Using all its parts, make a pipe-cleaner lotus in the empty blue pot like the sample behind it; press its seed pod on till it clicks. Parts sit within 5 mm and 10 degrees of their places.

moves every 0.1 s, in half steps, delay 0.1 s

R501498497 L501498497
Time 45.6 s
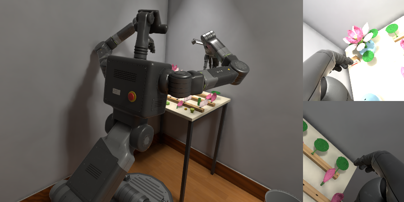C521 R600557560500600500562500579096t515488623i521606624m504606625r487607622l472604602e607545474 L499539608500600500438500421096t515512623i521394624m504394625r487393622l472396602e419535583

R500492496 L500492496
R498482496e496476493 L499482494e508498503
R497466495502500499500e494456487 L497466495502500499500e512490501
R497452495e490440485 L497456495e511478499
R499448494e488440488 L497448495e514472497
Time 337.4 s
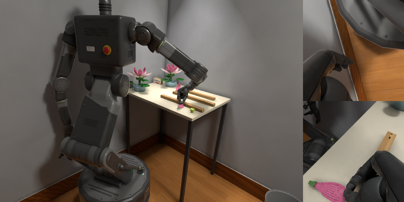C521 R557616550483587454417513555000t517534624i517550625m506543573r490540565l479539558e563550494 L361709510466574441476433430096t515512623i521394624m504394625r487393622l472396602e365579522

R500488503t498505500
R498468504t498506500
R491444512502498499500t498505500
R480424523508494497500t500505498i501494498m500500499r500500499
R464416539511490494500t500505498i501494498m500500497r500500497l500500498
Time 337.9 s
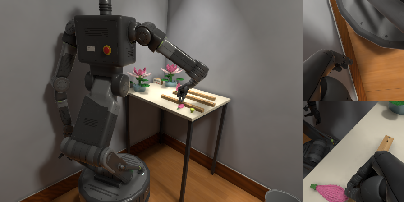C521 R557611551484587454417513554000t516540625i517552626m506544574r490540566l479539559e564547493 L361708510466574441476433430096t515512623i521394624m504394625r487393622l472396602e365579522

R451416552514486495500
R443422563515484494500m500500497r500500497l500500497
R437430570518484494500m500500497r500501498
R434438572521484494500m500500497r500501498l500501498
R431440575524482495500t500504498r500501498
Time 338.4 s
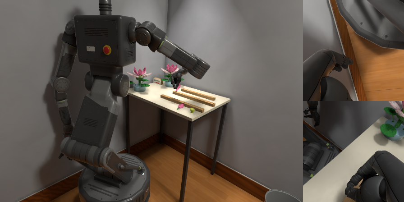C521 R545591564494593464412512546000t516540625i517551625m506544571r490540563l478539557e566545498 L361709510466574441476433430096t515512623i521394624m504394625r487393622l472396602e365579522

R431446575522480493500
R428450577524480495500l501500499
R429454579525480496500i501496499
R429456579526480498500
R429460579526478498500
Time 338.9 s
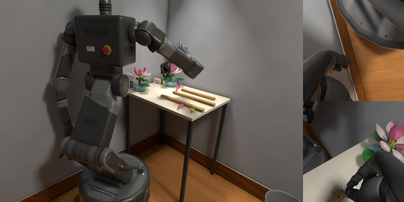C521 R528578583503599484406508532000t515539624i517551625m506544569r490541561l479540555e562549515 L361709510466574441476433430096t515512623i521394624m504394625r487393622l472396602e365579522

R427462580526480498500
R427466583524480499500t500504499
R429468581526480501500
R427472580526480501500
R427474580524480502500i500497499
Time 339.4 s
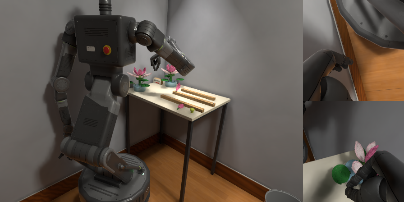C521 R510569604505600506401504516000t515539624i517551625m506544569r490541561l479540555e554550535 L361709510466574441476433430096t515512623i521394624m504394625r487393622l472396602e365579522

R427476583524482502500
R428482584522482503500
R430488583520484503500
R427494583518486504500
R435506574515490504500
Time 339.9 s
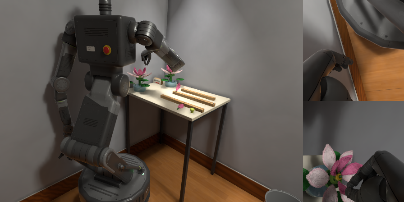C521 R491563626501597526400501500000t515539624i517550625m506544569r490541561l479540555e541548553 L361709510466574441476433430096t515512623i521394624m504394625r487393622l472396602e365579522

R451520557512492503500t500504499
R469532538508494501500
R487540520
R498534507
Rt500503498i501498499
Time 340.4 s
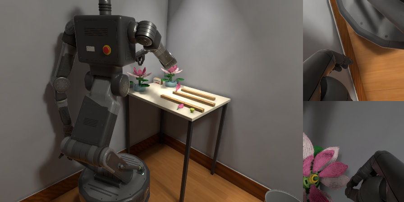C521 R480569639498594534400500493000t515539624i517550625m506544569r490541561l479540555e531548561 L361709510466574441475433430096t515512623i521394624m504394625r487393622l472396602e365579522

hold
R503500500
hold
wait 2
R503500500
R504500499
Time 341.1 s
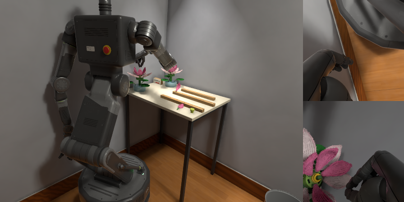C521 R480571639498594534400500493000t515537624i518548625m506544569r490541561l479540555e531549560 L361709510466574441475433430096t515512623i521394624m504394625r487393622l472396602e365579522

Ri500501500
hold
Rt500504499
hold
R503496500
R503480500
R506460498
R519440486
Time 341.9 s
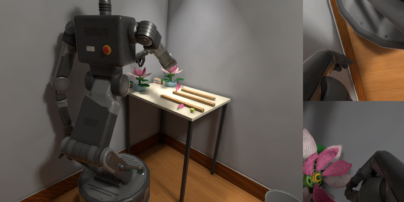C521 R480570639498594534400500493000t515537624i518548625m506544569r490541561l479540555e531548560 L361709510466574441475433430096t515512623i521394624m504394625r487393622l472396602e365579522

R536430471
R554436452
R566448438497500500500
R573462427494500499500i500502500
R577472422493500500500t499504498
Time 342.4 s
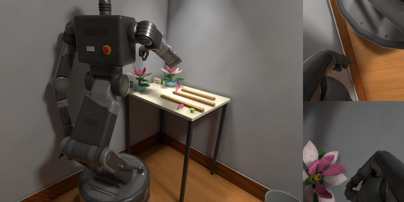C521 R489555630498594534400500494000t515537624i518548625m506544569r490541561l479540555e540545556 L361709510466574441475433430096t515512623i521394624m504394625r487393622l472396602e365579522

R575484421493500500500i500502500
R577492422493500500500
R575496421493500500500t500503499
R575502421493500500500
R577506422493500500500i500502500
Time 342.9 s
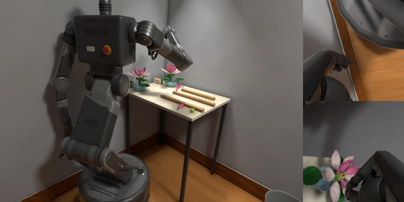C521 R508550609498595530400500494000t515537623i518548625m506544569r490541561l479540555e554545540 L361709510466574441476433430096t515512623i521394624m504394625r487393622l472396602e365579522

R577510422493498500500i500502500
R577512422492498499500i500502500
R577514422492500499500i500502500
R575516423492500499500i500502500
R573518425493500500500i500502500
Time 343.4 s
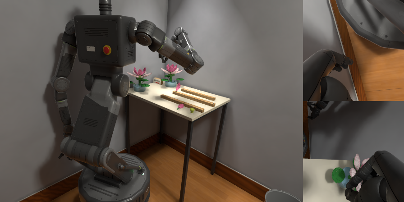C521 R527553588498597525400500494000t515537623i518548625m506544569r490541561l479540555e565544518 L361709510466574441476433430096t515512623i521394624m504394625r487393622l472396602e365579522

R575522423493500500500i500502500
R575524426494500499500i500502500
R575526426493500498500
R574526429493500498500
R573530430492500499500e502464423
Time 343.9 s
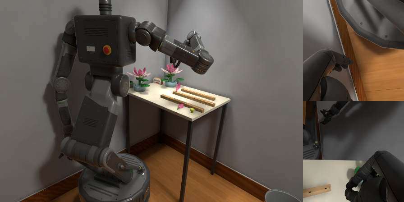C521 R546558568498598521400500494000t515537623i518548625m506544569r490541561l479540555e570537493 L361709510466574441476433430096t515512623i521394624m504394625r487393622l472396602e365579522

R573534430e499462428
R573538430494500499500e501444432
R572538433494500499500e499448443
R570538440494500499500
R558536451t500504499
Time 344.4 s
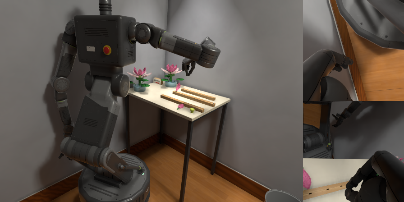C521 R565567550498599516400499494000t515537623i518548625m506544569r490541561l479540555e570525476 L361709510466574441476433430096t515512623i521394624m504394625r487393622l472396602e365579522

R547532462496500498500
R534526475
R519514488
hold
hold
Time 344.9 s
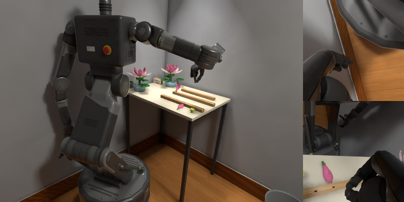C521 R576575540499599515400499494000t515537624i518548625m506544569r490541561l479540555e568527472 L361709510466574441476433430096t515512623i521394624m504394625r487393622l472396602e365579522

hold
hold
hold
R496498505
hold
hold
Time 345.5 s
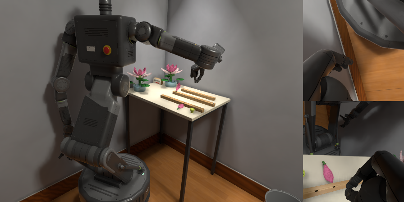C521 R576575541499599514400500494000t515537624i518548625m506544569r490541561l479540555e568527472 L361709510466574441476433430096t515512623i521394624m504394625r487393622l472396602e365579522

hold
R487512502496506501500i500502500
R473526500490512500500t499499499i499506501m500500501r500500501l500500501
R460538497486520501500t499492500i498515502m500500504r500499503l500499502
R455540497481526502500t499488500i497523502m500500505r500498504l501498503
R452544499480530503500i498518501m500500505l500498503
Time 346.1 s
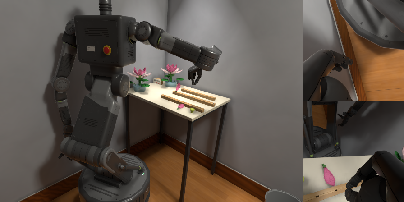C521 R571579540500600509400500501000t515535623i518551625m506543570r491541562l479540556e567529471 L361709510466574441476433430096t515512623i521394624m504394625r487393622l472396602e365579522

R452542499478532504500r500500502l500500502
R456544498476532505500t500499500i499502498m500500501l500500501e491512492
R459544498478532507500r500501501l500501501e492512493
R462548499479532508500
R463554498480532510500t501501501
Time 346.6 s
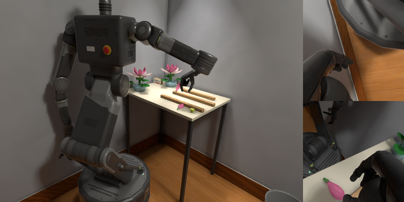C521 R560590538496599489404499528015t514526623i515568626m506543575r491540565l479539559e564533469 L361709510466574441476433430096t515512623i521394624m504394625r487393622l472396602e365579522

R470556497480530510500
R476558498483528510500t501501501
R486552498488520507500t500501500
R490546497492512503500
R497526500498506501500
